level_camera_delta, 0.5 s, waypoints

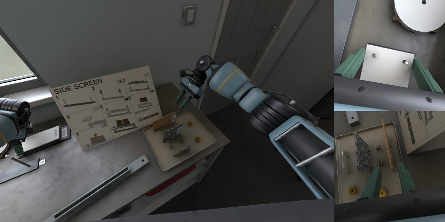R 61 419 439, -53 80 -29, -48 1 88, 32. L -669 522 282, -38 89 -24, -52 1 85, 90. Base. Head -4 47. Camera 558, 0 73 69, 100 0 0

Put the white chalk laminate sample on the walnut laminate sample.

R500500500 L500506501500504500487 B500500500
